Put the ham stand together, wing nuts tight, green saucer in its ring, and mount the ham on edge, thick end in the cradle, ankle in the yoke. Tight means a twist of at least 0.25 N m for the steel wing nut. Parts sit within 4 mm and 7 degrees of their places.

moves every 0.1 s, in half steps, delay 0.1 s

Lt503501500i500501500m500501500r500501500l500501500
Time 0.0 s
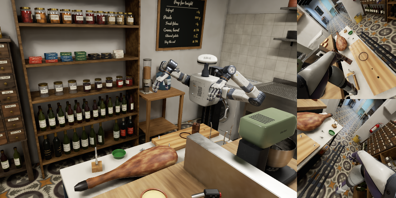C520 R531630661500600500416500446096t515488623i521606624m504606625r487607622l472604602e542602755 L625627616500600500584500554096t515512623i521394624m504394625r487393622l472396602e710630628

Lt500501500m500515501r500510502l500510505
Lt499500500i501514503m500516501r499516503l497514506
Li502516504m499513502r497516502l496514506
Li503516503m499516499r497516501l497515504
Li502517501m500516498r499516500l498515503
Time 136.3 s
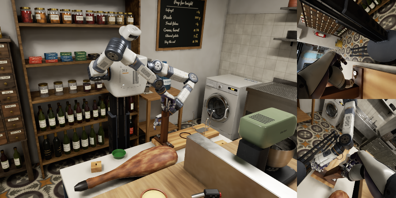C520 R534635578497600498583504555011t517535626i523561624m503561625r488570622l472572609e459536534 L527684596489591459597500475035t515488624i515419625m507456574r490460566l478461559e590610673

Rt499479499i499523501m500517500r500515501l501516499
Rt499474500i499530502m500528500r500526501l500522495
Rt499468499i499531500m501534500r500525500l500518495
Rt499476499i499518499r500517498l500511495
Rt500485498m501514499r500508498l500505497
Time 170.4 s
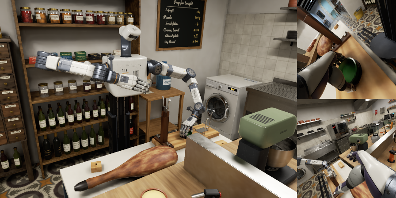C520 R490582530543556571589486457096t516488623i521606624m504606625r488607621l472604602e369553528 L579698605500599487585507553085t515504624i521403625m504404625r488409621l473408608e588604685

L500500500t500501500i500499500m500499500r500499500
Lt500503500i500497500m500497500r500497500l500497499
Lt500505500i500495500m500495500r500494500l500496498
Lt500509498i500492499m500490500r500486500l500490495
Lt500508498i500495499m500492500l500492496
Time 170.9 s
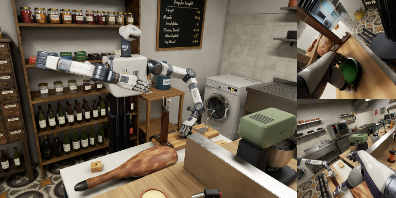C520 R490582530543556571589486457096t516488623i521606624m504606625r488607621l472604602e369553528 L579698605499599487585508553094t515509624i521398625m504400625r488404622l473406607e588604685

Lt500503500r500492500
Ll499494497
hold
hold
hold
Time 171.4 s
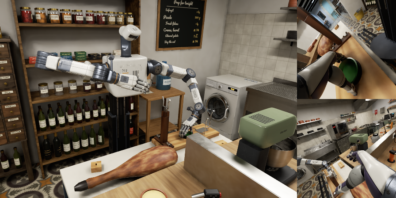C520 R490582530543556571589486457096t516488623i521606624m504606625r488607621l472604602e369553528 L579698605499599487585508553096t515513623i521395624m504394625r487393622l472396602e587604685

hold
Lt500499500
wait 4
Lt501499501
hold
hold
hold
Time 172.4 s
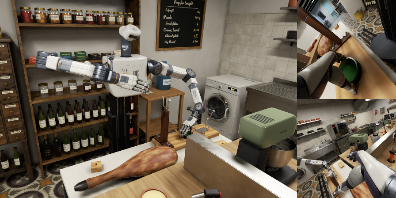C520 R490582530543556571589486457096t516488623i521606624m504606625r488607621l472604602e369553528 L579698605499599487585508553096t515512623i521395624m504394625r487393622l472395602e587604685

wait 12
L500482500
L500464500
L500450496500498500500
L498442492501492502500
L498430481504482503500
